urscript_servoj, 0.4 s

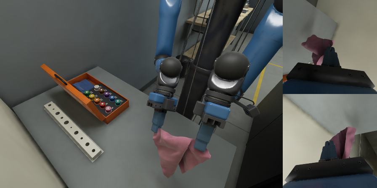R joints -34 6 116 -8 -80 -26, 522 48 278, 64 26 -73, -71 58 -41, 2. L joints -11 8 132 -15 -105 -74, 523 189 344, 58 15 -80, 77 19 60, 2. Torso joints 845. Base. Camera 774 164 701, -58 -44 -69, -63 77 4
servoj([-0.6018, 0.1072, 2.0284, -0.1479, -1.3911, -0.4606]) # right
rq_move(250) # right
servoj([-0.1887, 0.1337, 2.3050, -0.2688, -1.8304, -1.2864]) # left
rq_move(249) # left
set_torso([0.845])
set_base([0.000, 0.000, 0.0000])

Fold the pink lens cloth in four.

servoj([-0.6104, 0.1854, 2.0107, -0.1743, -1.5835, -0.6733]) # right
rq_move(255) # right
servoj([-0.1188, 0.1213, 2.2844, -0.1617, -1.8393, -1.3885]) # left
rq_move(255) # left
set_base([0.000, 0.000, 0.0001])
